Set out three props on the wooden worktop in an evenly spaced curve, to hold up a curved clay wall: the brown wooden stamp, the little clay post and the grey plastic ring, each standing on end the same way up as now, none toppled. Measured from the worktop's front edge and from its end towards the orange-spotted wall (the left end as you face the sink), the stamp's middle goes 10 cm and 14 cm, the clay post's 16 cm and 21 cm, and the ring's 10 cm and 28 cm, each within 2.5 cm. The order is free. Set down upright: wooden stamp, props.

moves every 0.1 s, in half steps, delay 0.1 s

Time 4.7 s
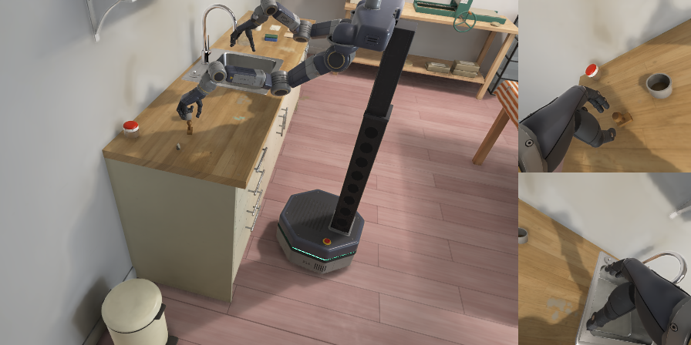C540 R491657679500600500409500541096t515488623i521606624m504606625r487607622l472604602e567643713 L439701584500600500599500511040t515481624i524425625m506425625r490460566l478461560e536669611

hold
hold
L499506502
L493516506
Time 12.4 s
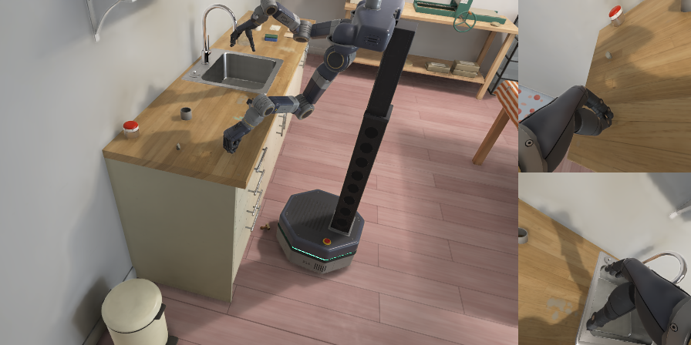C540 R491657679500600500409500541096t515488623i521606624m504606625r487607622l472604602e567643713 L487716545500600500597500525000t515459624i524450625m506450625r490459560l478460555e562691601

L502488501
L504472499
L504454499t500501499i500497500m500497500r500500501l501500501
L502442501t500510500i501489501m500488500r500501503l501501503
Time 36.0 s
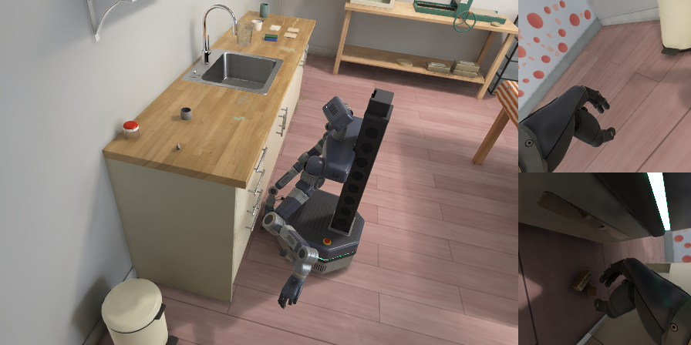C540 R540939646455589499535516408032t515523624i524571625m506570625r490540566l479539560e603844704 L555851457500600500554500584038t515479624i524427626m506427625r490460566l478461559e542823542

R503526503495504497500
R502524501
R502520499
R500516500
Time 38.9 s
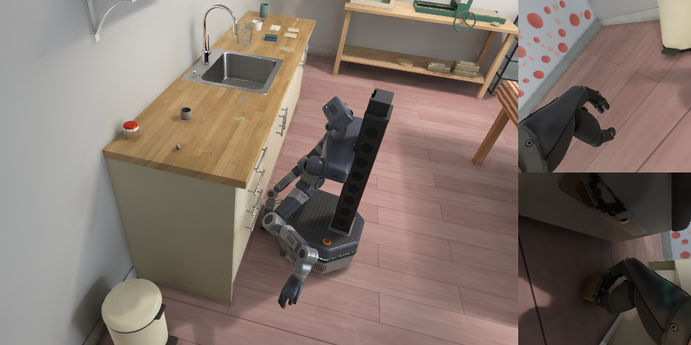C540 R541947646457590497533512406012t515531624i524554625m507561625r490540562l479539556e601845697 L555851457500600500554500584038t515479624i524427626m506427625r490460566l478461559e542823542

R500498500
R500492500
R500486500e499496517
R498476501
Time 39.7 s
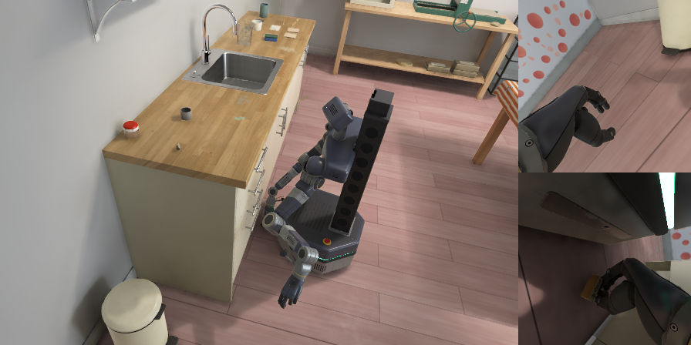C540 R541938646456590499534515407012t515531624i524554625m507561625r490541561l478540555e603843705 L555851457500600500554500584038t515479624i524427626m506427625r490460566l478461559e542824542

R502474499
R502486499
R500494500501498502500
hold
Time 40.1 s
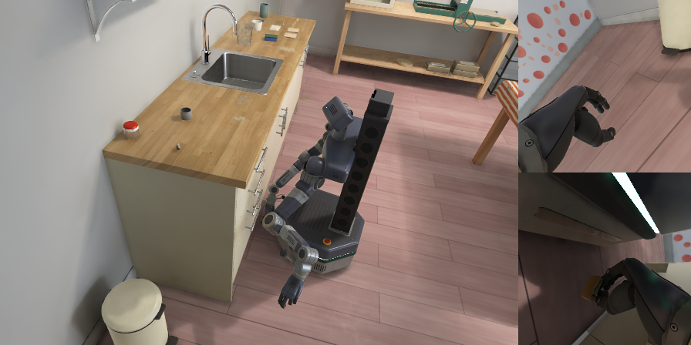C540 R541935646455589499536517408012t515531624i524554625m507561625r490541561l478540555e603842708 L555851457500600500554500584038t515479624i524427626m506427625r490460566l478461559e542824542

R500498500500500500500
hold
hold
R500488500
R500472500
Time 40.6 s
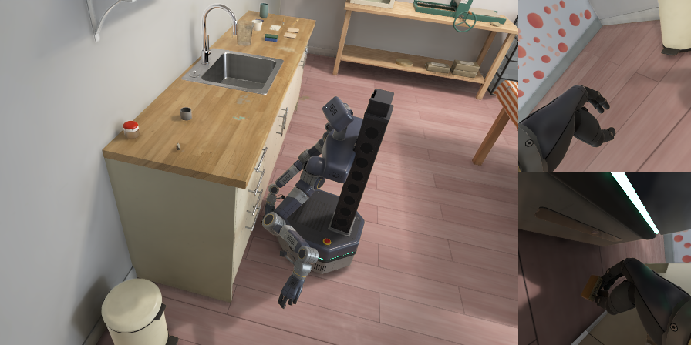C540 R541935646455589499536517408012t515531624i524554625m507561625r490541561l478540555e603842708 L555851457500600500554500584038t515479624i524427626m506427625r490460566l478461559e542824542

R501452502e498484530
R501436502e499478538
R500428500e499478538
R502426499e497478534
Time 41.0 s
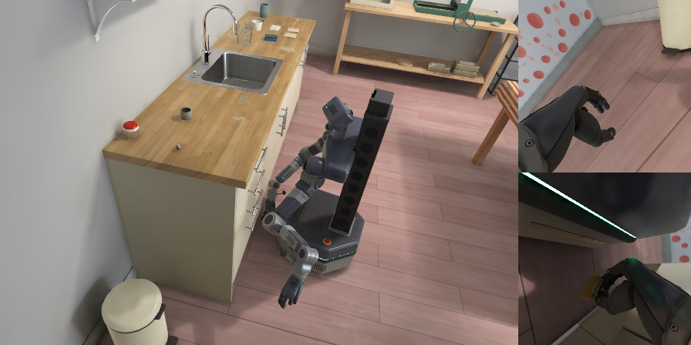C540 R541923646455589499536517408012t515531624i524554625m507561625r490541561l478540555e604839714 L555851457500600500554500584038t515479624i524427626m506427625r490460566l478461559e542823542

R500426500
R500426500
R500426500
R500426500
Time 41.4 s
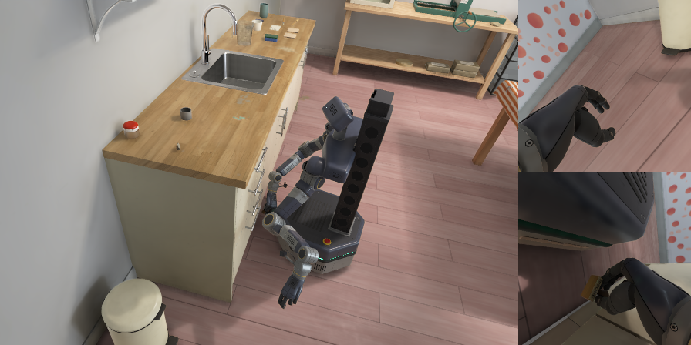C540 R541905646455589499536517408012t515531624i524554625m507561625r490541561l478540555e603833722 L555851457500600500554500584038t515479624i524427626m506427625r490460566l478461559e542824542

R502426499
R504426499500502500500
R510428497500506500500e495478520
R513428496500508500500e497480520
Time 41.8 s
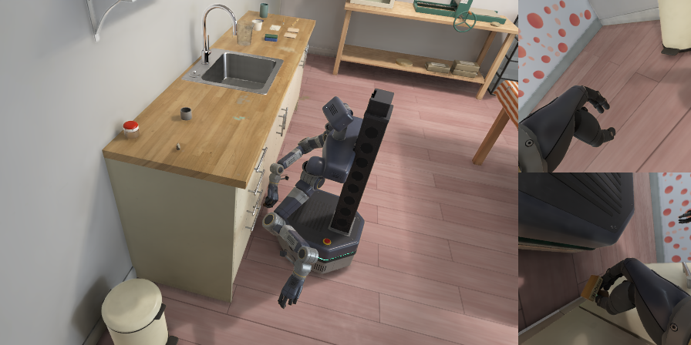C540 R542888646455589500534517407012t515531624i524554625m507561625r490541561l478540555e602829727 L555851457500600500554500584038t515479624i524427626m506427625r490460566l478461559e542824542

R521430494498510501500e504486515
R525432493498514501500
R529432494498516499500
R531434493498518499500
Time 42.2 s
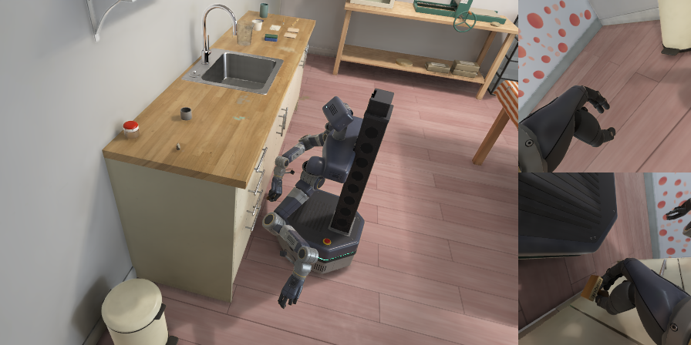C540 R547873644456590503524516404012t515531624i524554625m507561625r490541561l478540555e604826730 L555851457500600500554500584038t515479624i524427626m506427625r490460566l478461559e542823542

R531436493498518501500
R531440493498516501500
R523452493498512499500
R515468496499508498500
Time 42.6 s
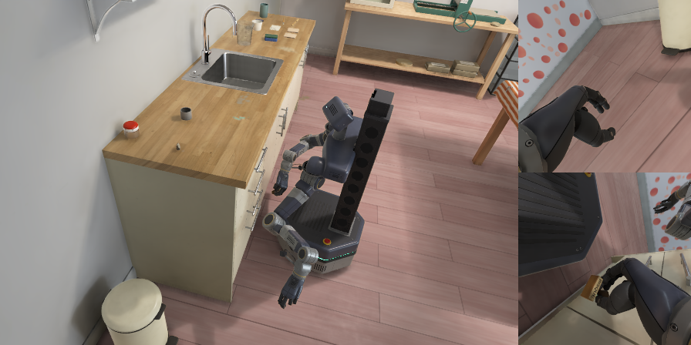C540 R554860643456590507513514402012t516531624i524554625m507561625r490541561l478540555e605827730 L555851457500600500554500584038t515479624i524427626m506427625r490460566l478461559e542824542

R510486497500504500500
hold
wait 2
R501498502
L502496499
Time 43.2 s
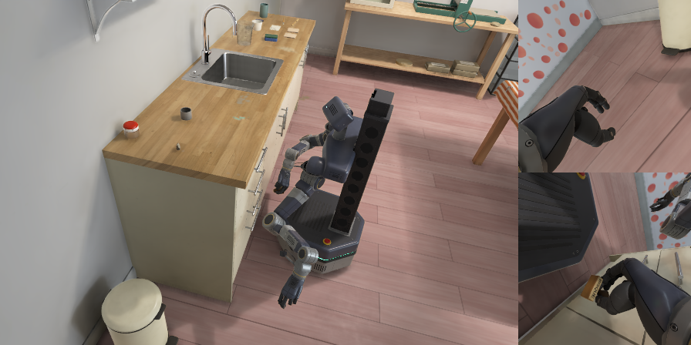C540 R555858643457590508511514402012t516531624i524554625m507561625r490541561l478540555e605827730 L555851457500600500554500584038t515479624i524427626m506427625r490460566l478461559e542824542

R500494500 L502492499
R500486500e496486501 L500486500e500488500
R502480499e500476500 L501480502e501478502
R502474499e502472499 L502474501e501472502
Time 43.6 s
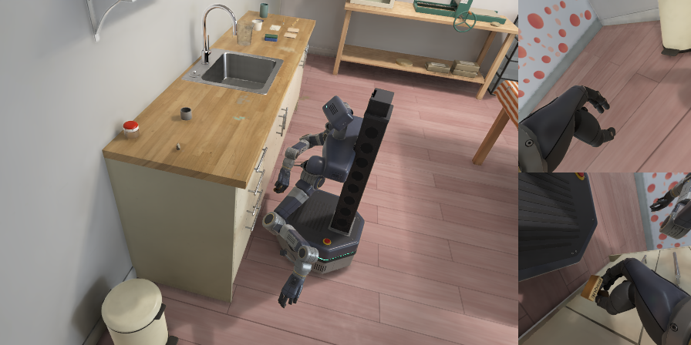C540 R555855643457590508511514402012t516531624i524554625m507561625r490541561l478540555e605824730 L555848457500600500554500584038t515479624i524427626m506427625r490460566l478461559e542821542

R501470502e500468500 L502468499e500468500
R501462502e500464500 L500462500e500464500
R500456500e498460499 L500456500e500460500
R502452499e496456499 L502450501e499456498
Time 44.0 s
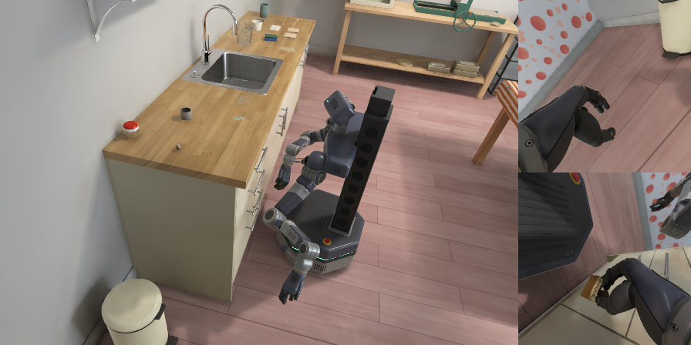C540 R554849643457590508511514402012t516531624i524554625m507561625r490541561l478540555e605818730 L555842457500600500554500584038t515479624i524427626m506427625r490460566l478461559e542815542

R502450499e494456500 L502448501e499456496
R502456499e498460499 L502454499e499460498
R502458499e500460500 L500458500e500460500
R501458502e500458500 L501460502e501460502
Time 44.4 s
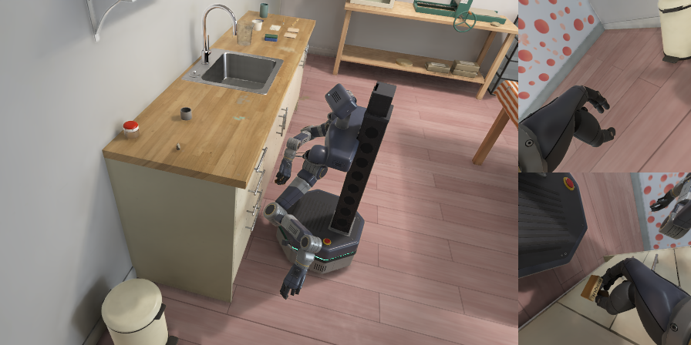C540 R555837643457590508511514402012t516531624i524554625m507561625r490541561l478540555e604806730 L555830457500600500554500584038t515479624i524427626m506427625r490460566l478461559e542803542

R501460502e500458500 L502460501e501460502
R502460499e500460500 L502460499e500460500
R502458499e499460498 L500458500e500458500
R502456499e500458500 L501456502e500458500
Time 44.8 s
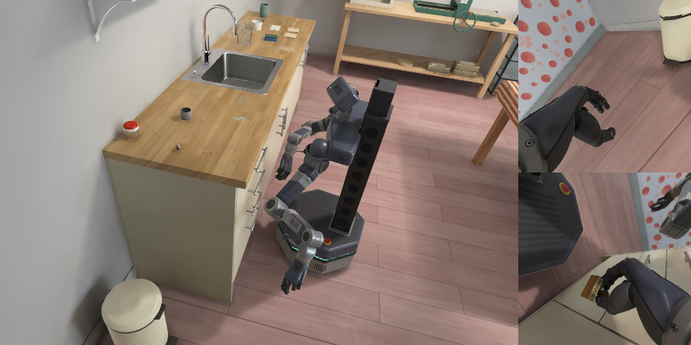C540 R555829643457590508511514402012t516531624i524554625m507561625r490541561l478540555e604799730 L555822457500600500554500584038t515479624i524427626m506427625r490460566l478461559e542797542

R501456502e498458501 L502454501e500458500
R501458502e498460501 L502458499e500460500
R502462499e500462500 L502460499e500462500
R502462499e500462500 L502462501e500462500
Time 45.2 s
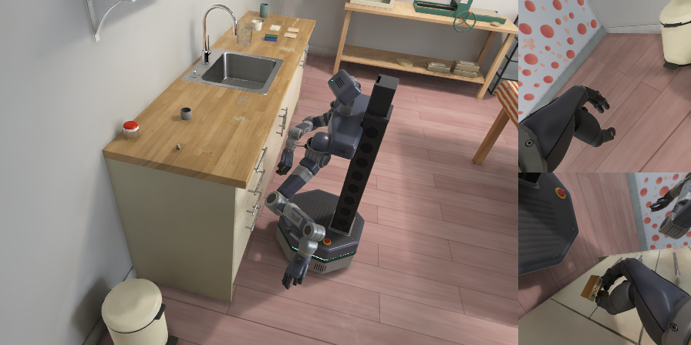C540 R554820643457590508511514402012t516531624i524554625m507561625r490541561l478540555e604790730 L555813457500600500554500584038t515479624i524427626m506427625r490460566l478461559e542787542

R502462501t499505499i499499500m500497499r500500499e500462500 L502460501e500462500
R502460501e500462500 L501460502e500462500
R502460499e499462498 L500460500e500462500
R500460500e499460498 L502460499e500460500
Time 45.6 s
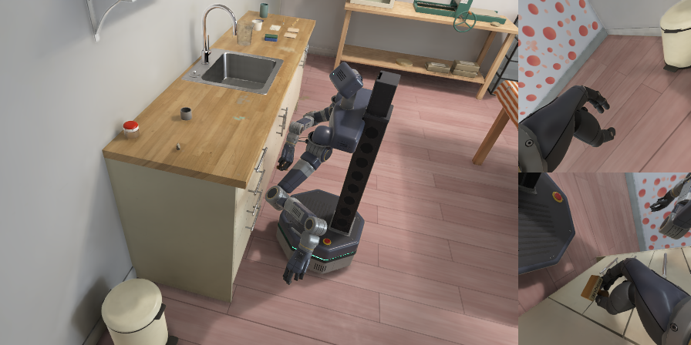C540 R555811643457590508511514402012t515531624i523555625m507561625r490541561l478540555e604782730 L555804457500600500554500584038t515479624i524427626m506427625r490460566l478461559e542779542

R501462502e500460500 L502460501e500460500
R502462501e500460500 L502460501e500462500
R502460501e500462500 L501460502e500462500
R502460499e499462498 L502460499e500462500
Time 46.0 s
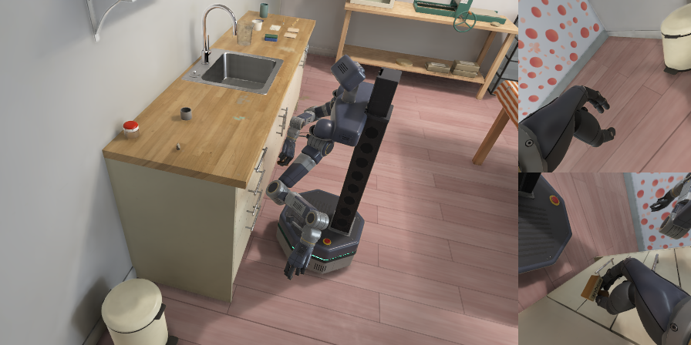C540 R555802643457590508511514402012t515531625i523555625m507561625r490541561l478540555e604771730 L555795457500600500554500584038t515479624i524427626m506427625r490460566l478461559e542768542

R502462499e499462498 L502462499e500462500
R502462499e500460500 L502462499e500462500
R501458502e500460500 L501458502e500460500
R501458502e500460500 L501458502e500460500
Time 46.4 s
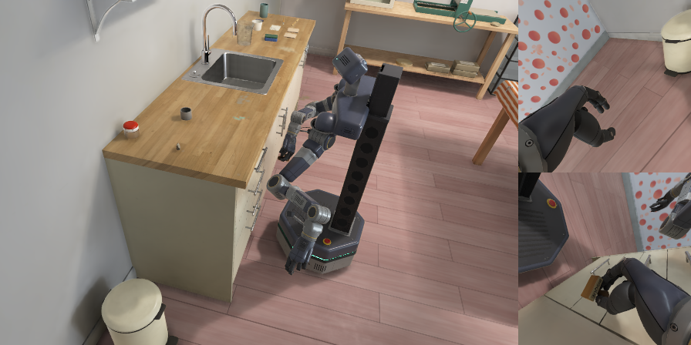C540 R555794643457590508511514402012t515531625i523555625m507561625r490541561l478540555e604765730 L555787456500600500554500584038t515479624i524427626m506427625r490460566l478461559e542761542

R502458501e500460500 L502458501e500460500
R502458499e498460501 L502458501e500460500
R502462499e500460500 L502460499e500460500
R502460501e500460500 L502456499e500458500
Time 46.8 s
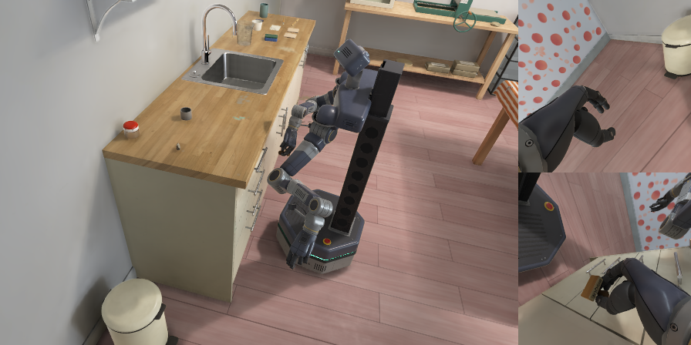C540 R554785643457590508511514402012t515531625i523555625m507561625r490541561l478540555e604756730 L555778457500600500554500584038t515479624i524427626m506427625r490460566l478461559e542753542

R502458501e500460500 L502456501e500460500
R502460501e500460500 L502460501e500462500
R501460502e498460501 L502460501e500462500
R500462500e499462498 L502462501e500462500
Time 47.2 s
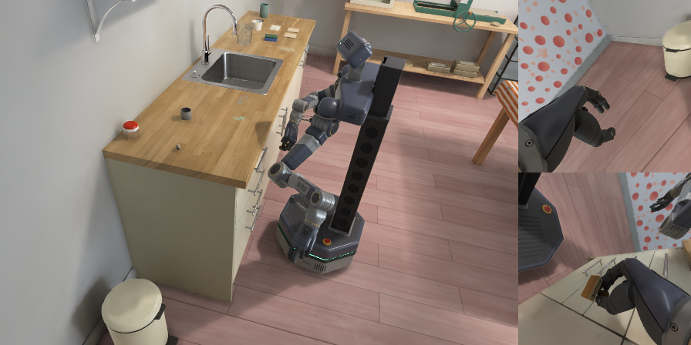C540 R554775643457590508511514402012t515531625i523555625m507561625r490541561l478540555e604744730 L555768457500600500554500584038t515479624i524427626m506427625r490460566l478461559e542742542

R502460499e499462498 L502460499e500460500
R502460501e500460500 L500460500e500460500
R502460501e500460500 L502458501e500460500
R502460501e500460500 L502460501e501460502
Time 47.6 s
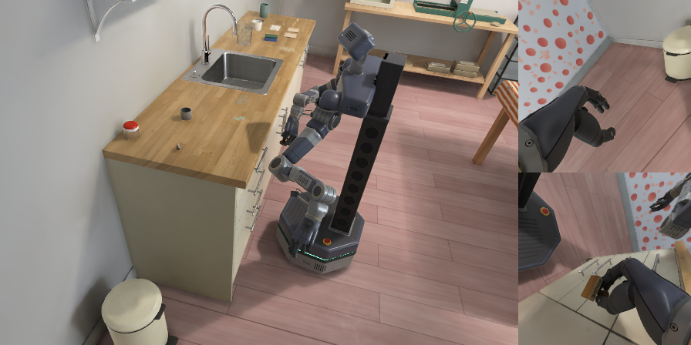C540 R554768643457590508511514402012t515531625i523555625m507561625r490541561l478540555e604738730 L555761456500600500554500584038t515479624i524427626m506427625r490460566l478461559e542735542

R502464499e502460499 L502462501e501462502
R502470499e504462499 L502468501e501464504
R502476501e504470499 L502476499e501470502
R502482501e502480499 L500482500e501480502
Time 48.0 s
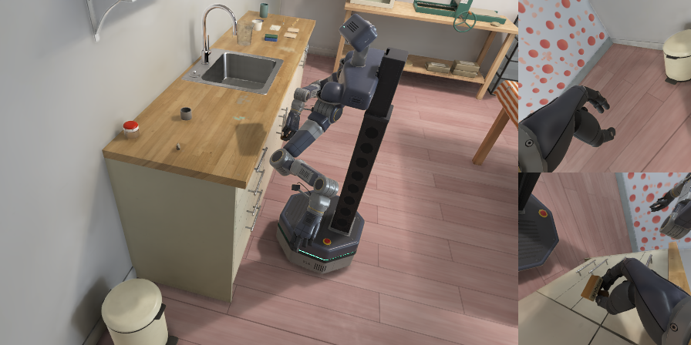C540 R554760642457590508511514402012t515531625i523555625m507561625r490541561l478540555e604729730 L555753457500600500554500584038t515479624i524427626m506427625r490460566l478461559e542726542

R501488502 L501486502e500490500
hold
R502496501
hold
hold
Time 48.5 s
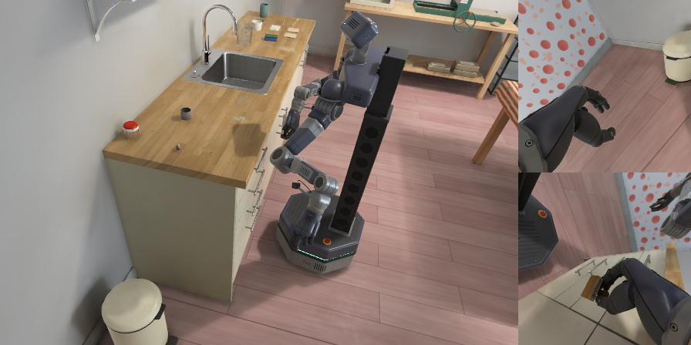C540 R554759643457590508511514402012t515531625i523555625m507561625r490541561l478540555e605726730 L554751457500600500554500584038t515479624i524427626m506427625r490460566l478461559e542724542

hold
R502496501 L502496499
R502488501t501505499i500498500m499497499e500490500 L502488499e500490500
R502478501e499480498 L502478501e500478500
R502470499e499470498 L502468501e500470500
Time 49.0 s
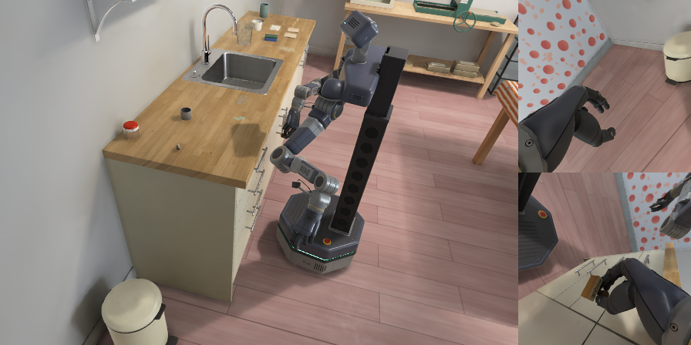C540 R555756643457590508511514402012t515531625i523555626m506561625r490541561l478540555e605724730 L554749457500600500554500584038t515479624i524427626m506427625r490460566l478461559e542721542

R502462499e498462499 L502460501e500462500
R502452501e496456501 L502452501e499456498
R502448501e494456500 L502448501e499456496
R502454501e496460499 L502454501e499458498
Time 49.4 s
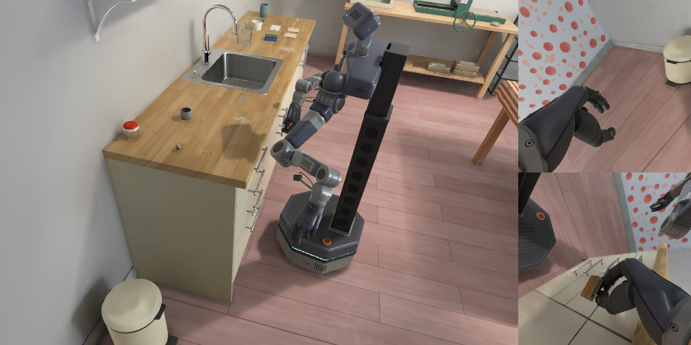C540 R554746643457590508511514402012t515531625i524555626m506560625r490541561l478540555e604715730 L554739457500600500554500584038t515479624i524427626m506427625r490460566l478461559e542712542

R502460501e498460499 L502460501e500460500
R502460501e500460500 L502460501e500460500
R502458499e498460499 L502458501e500460500
R502460499e499460498 L502460501e500460500
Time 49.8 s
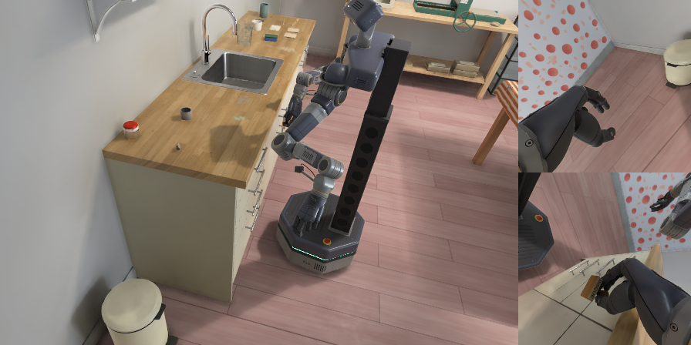C540 R554737643457590508511514402012t515531625i524555626m506560625r490541561l478540555e604706730 L555730457500600500554500584038t515479624i524427626m506427625r490460566l478461559e542703542

R502460501e500460500 L502458501e500460500
R502460501e500460500 L502460501e500462500
R502458501e498460501 L502458499e500460500
R502460501e499460498 L502460499e500460500
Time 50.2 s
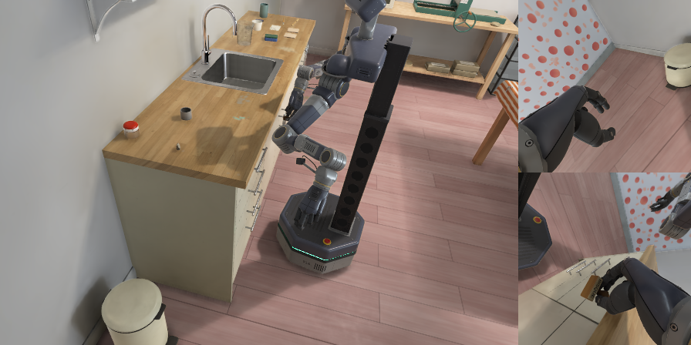C540 R554728643457590508511514402012t515531625i524555626m506560625r490541561l478540555e604697730 L554721457500600500554500584038t515479624i524427626m506427625r490460566l478461559e542694542

R502460501e499460498 L502458501e500460500
R502460501e499460498 L502458501e500460500
R502458501e498460499 L502458501e500460500
R502460501e498460499 L502458501e500460500
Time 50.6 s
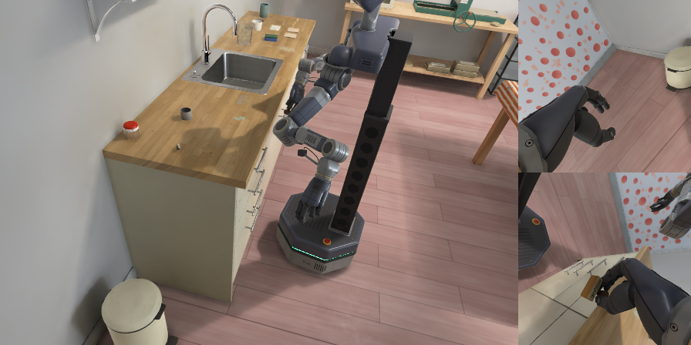C540 R554719643457590508511514402012t515531625i524555626m506560625r490541561l478540555e604689730 L554712457500600500554500584038t515479624i524427626m506427625r490460566l478461559e542685542

R502460499e499460498 L502460501e500462500
R502460501e499460498 L502460501e500460500
R502460501t499505498m500498499e500460500 L504460501e500460500
R504458501e498460501 L504458501e500460500
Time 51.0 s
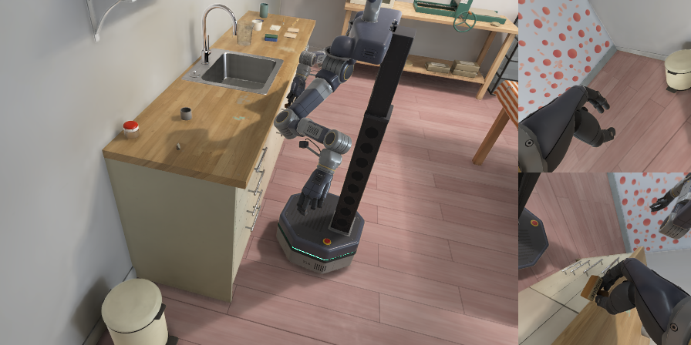C540 R554712643457590508511514402012t515531625i524555626m506560625r490541561l478540555e604682730 L554705457500600500554500584038t515479624i524427626m506427625r490460566l478461559e542679542

R502460501e498460499 L502458501e500462500
R502466501e502464499 L502464501e501464502
R502476501e506466498 L502474501e501466504
R502486501e504478499 L502486501e501480504
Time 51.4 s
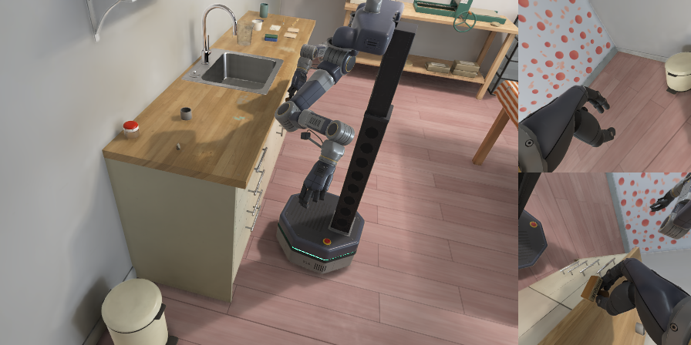C540 R554703643457590508511514402012t514530624i523554626m506561625r490541561l478540555e605671730 L555696457500600500554500584038t515479624i524427626m506427625r490460566l478461559e542669542

R502494501
hold
hold
hold
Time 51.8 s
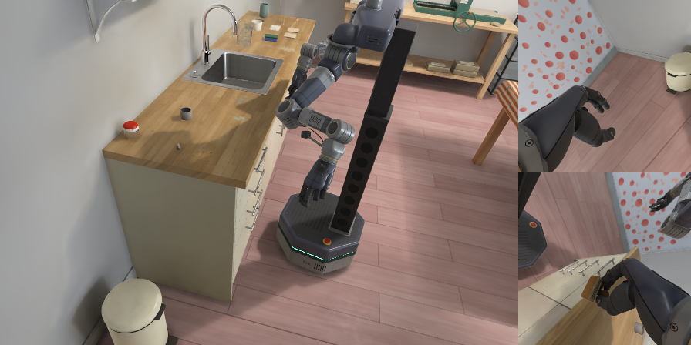C540 R554703643457590508511514402012t514530624i523554626m506561625r490541561l478540555e605671730 L555696457500600500554500584038t515479624i524427626m506427625r490460566l478461559e542668542

hold
R492498494500504500500
R479500485500510500500
R461504472500516500500
R443504462498520501500
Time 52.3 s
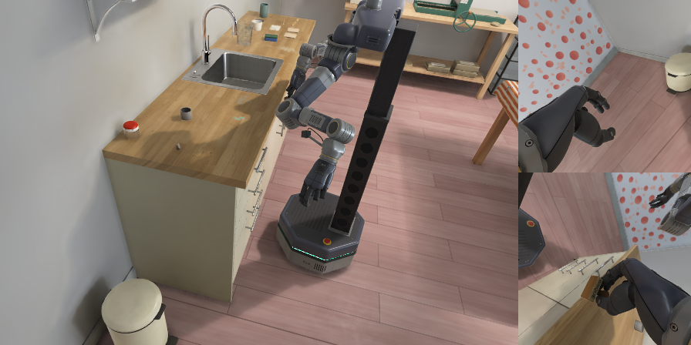C540 R551703640457590510506514401012t514530624i523554626m506561625r490541561l478540555e599672726 L555696457500600500554500584038t515479624i524427626m506427625r490460566l478461559e542668542

R435504456498524501500 L502498499
R430506454501526502500
R430506454499528502500t501506499i500498499l501500499
R430506454499528502500
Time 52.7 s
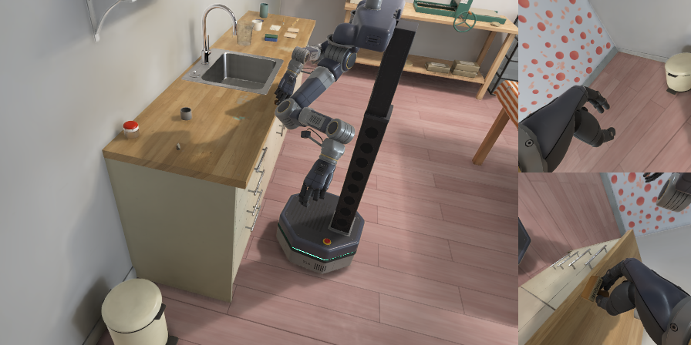C540 R535705631460590518487514402012t514531624i523554626m506561625r490541561l478540555e587673714 L554696456500600500554500584038t515479624i524427626m506427625r490460566l478461559e542668542

R430506454498526501500
R428504452498526501500r500501499e445478439
R426504453499526502500
R428504452499526502500
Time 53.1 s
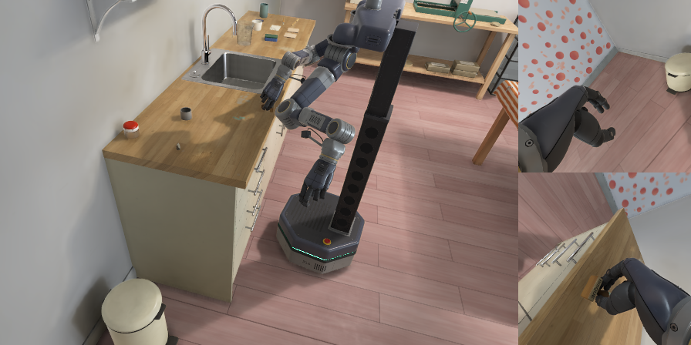C540 R522706622465590524470514406011t515531624i524554625m506561625r490541560l479540555e578670703 L555696456500600500554500584038t515479624i524427626m506427625r490460566l478461559e542668542

R428504454499528502500 L502498501
R428504454499528502500
R428504454499526502500
R428506454499526502500
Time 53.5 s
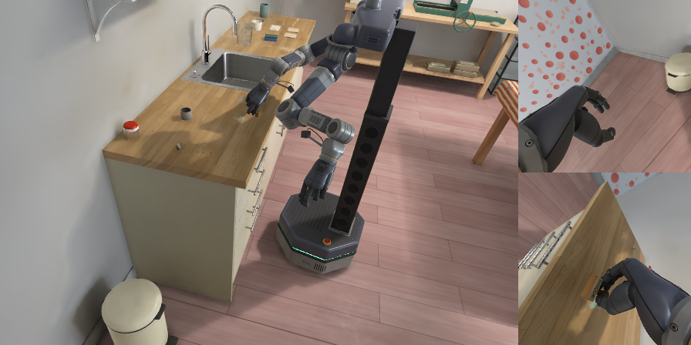C540 R503708610471590532449513415011t515531624i524554625m506561625r490542560l479540554e567663683 L554696456500600500554500584038t515479624i524427626m506427625r490460566l478461559e542668542

R429514456499526502500
R439524462499522502500
R464534477499514502500
R488540493
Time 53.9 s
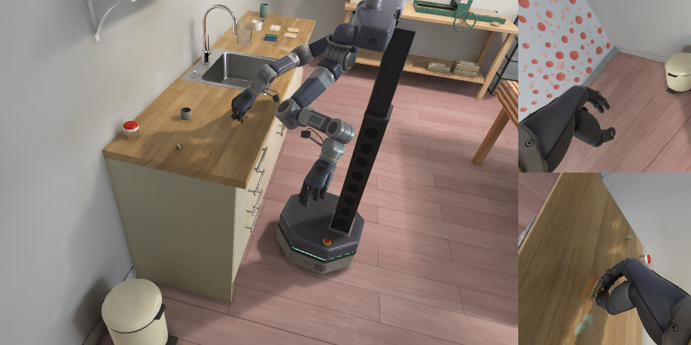C540 R490712602477590536435513425011t515531624i524554625m506561625r490542560l479540554e564658667 L554696456500600500554500584038t515479624i524427626m506427625r490460566l478461559e542668542

R499532502
R501518504
R501506502
R502502501
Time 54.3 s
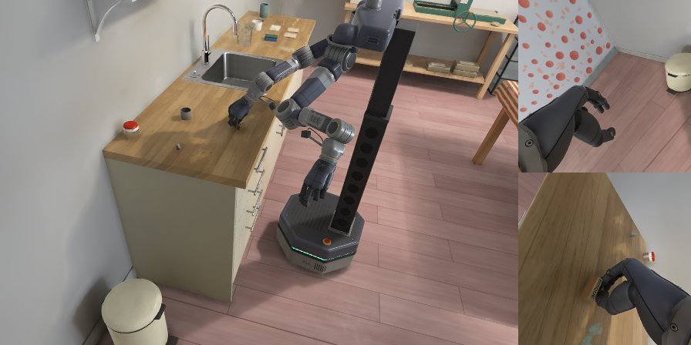C540 R488719601477590536434513426011t515531624i524554625m506561625r490542560l479540554e565658663 L555696457500600500554500584038t515479624i524427626m506427625r490460566l478461559e542668542

hold
hold
hold
hold
R505498503
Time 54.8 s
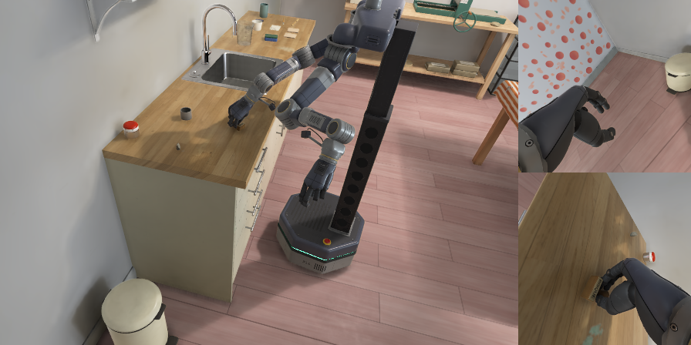C540 R488720601477590536434512426011t515531624i524554625m506561625r490542560l479540554e565658663 L555696456500600500554500584038t515479624i524427626m506427625r490460566l478461559e542668542

hold
R505498503
hold
hold
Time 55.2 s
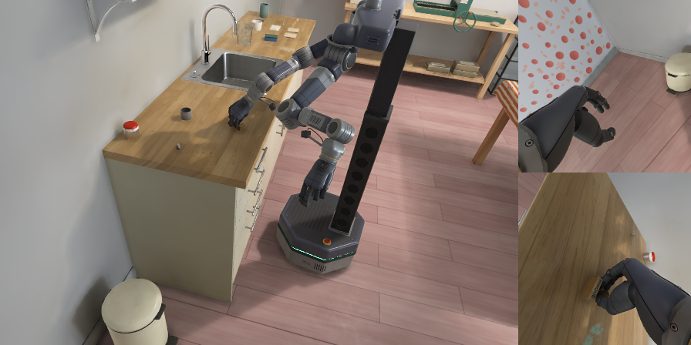C540 R489720601477590536434512426011t515531624i524554625m506561625r490542560l479540554e565659663 L554696456500600500554500584038t515479624i524427626m506427625r490460566l478461559e542668542

hold
Rt500503500m500499500
Rt500501500i500499500m500499500
Rt500499500i500502500m500501500
Rt500497500i500503500m500503500
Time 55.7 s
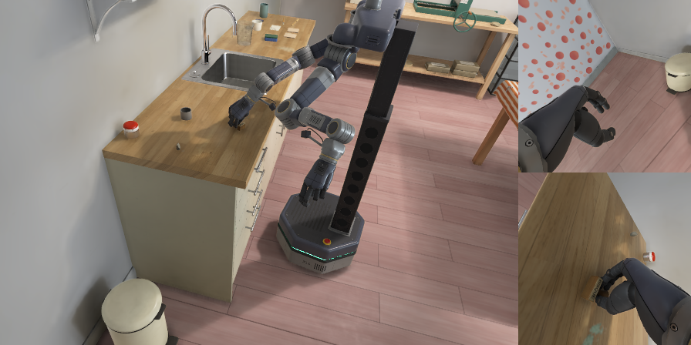C540 R489720601477590536434512426013t515530625i524554626m506561625r490542560l479540554e565659663 L554696456500600500554500584038t515479624i524427626m506427625r490460566l478461559e542668542

Rt500496500i500504500m500504500
Rt500493500i500510500m500507500r500500501l500500501
Ri500513500m500506500r500499503l500500502
Rt500497500r500499505l500500503
